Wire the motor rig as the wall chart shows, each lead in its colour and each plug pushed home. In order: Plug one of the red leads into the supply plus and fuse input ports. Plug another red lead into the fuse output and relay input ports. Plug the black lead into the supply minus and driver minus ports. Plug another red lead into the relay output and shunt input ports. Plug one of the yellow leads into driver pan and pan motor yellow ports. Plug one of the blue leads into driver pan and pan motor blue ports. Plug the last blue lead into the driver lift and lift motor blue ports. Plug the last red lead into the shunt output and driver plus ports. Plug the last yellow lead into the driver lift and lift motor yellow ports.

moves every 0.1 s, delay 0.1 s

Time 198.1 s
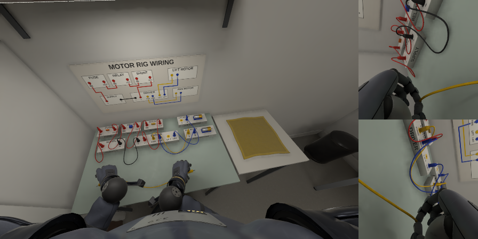C552 R510652292550586513471502596000t518539607i520552608m506545563r490543556l478542551e561633228 L418651284447582478530494405000t518460607i519448608m507455563r490458556l478458551e421623199

R501482524495498515500t500508496i500493496 L516479546500505488500e509523553
R502481524495498515500 L517479545501505488500
R502482525495499515500t500508495 L518480544501505488500
R502483526495499516500 L524481539500505486500
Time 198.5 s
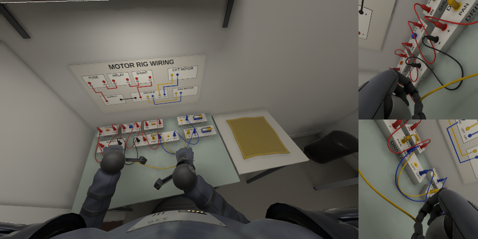C552 R510643303526596506468503595000t517539607i519552608m506545563r489543556l478542551e560634233 L427641306463591482520489403000t518460607i519448608m507455562r489457556l478458551e425631222

R502484526495498516500e500500522 L529483532500506484500e507504546
R503486527495498515500e510499531 L533486523501507483500e501500534
R503487528495498515500e518496537 L534490514501507483500e498499523
R503488528494499515500i502492495e522494538 L536492507500506482500e502499514
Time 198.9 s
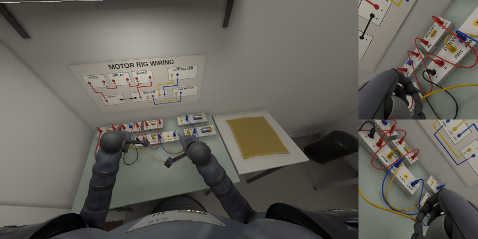C552 R510638314507600499465503594000t517539607i519552608m506545563r489543556l478542551e564633245 L440636314482597485509487401000t518460607i519448608m507455562r489457556l478458551e428632238

R504489529494499515500t502510494i502491494e525491536 L537493504500506482500e500499510
R504491531495498515500t502509495i502492495m500500499e526489532 L538494503501507482500e495498508
R504492532495498516500t502510494i502491494e518491524 L538496502501507483500e495498506
R504493532494499516500t502512493i502490493 L538496502500507483500e498499505
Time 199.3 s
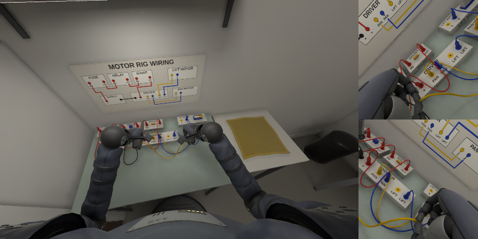C552 R511633328482598490462503593000t517539607i519552608m506545562r489543556l478542551e573629259 L460633316509599486493487401000t518460607i519448608m507455562r489457556l478458551e426631242

R504494532494499516500t502513492i503488492 L537495502500507482500e500499504
R504494533495498515500t502511494i502490494l500500499 L537495503500506482500e500499503
R504495534495498515500t501508495i501493495 L538496503500506482500e499500503
R502497537495499515500t502509495i502492495 L538496503501507483500e505501501
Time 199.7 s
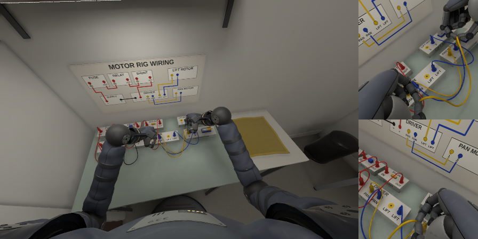C552 R512631341463591482460502591000t517539607i519552608m506545562r489543556l478542551e573627267 L475632317529594484482489402000t518460607i519448608m507455562r489457556l478458551e427631244

R499501539495499514500e501489524 L536497505501507483500e503501502
R497505538496499512500t502511494i502491494e503487525 L533500510500506482500e500499504
R495510537498499509500t502512493i502489493e499488523 L524506518500506484500
R490515534499500506500t502514492i503488492e498487523 L510513528500504487500
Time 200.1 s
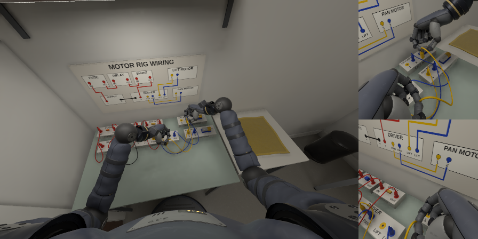C552 R510633357448582475457501590000t517539607i519552608m506545562r489543556l478542550e572622278 L489631322550585481470495405000t518460607i519448608m507455562r489457556l478458551e428631246

R488518532499500504500t503515490i503487490e497486523 L497518535501503491500
R489519531499500503500t503517489i503485489e497485524 L489521537501502494500
R489518528499500502500e494485522 L486521536501501496500
R492517522500501501500e495487518 L488520529500501497500
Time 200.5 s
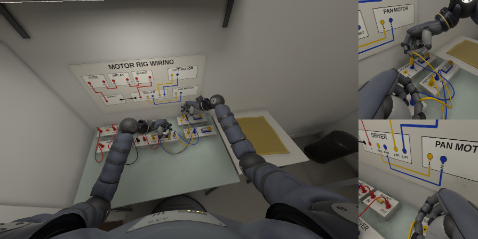C552 R504641371444578473457500590000t517539607i519551608m506545562r489543556l478542550e570615288 L487640338558579479466499406000t518460607i519448608m507455562r489457556l478458551e428630253

R494515515500500501500e496490513 L491517522500500498500
R497514510e496494508 L494515514e494496508
R498510506 L497512509
R498506502 L498507504
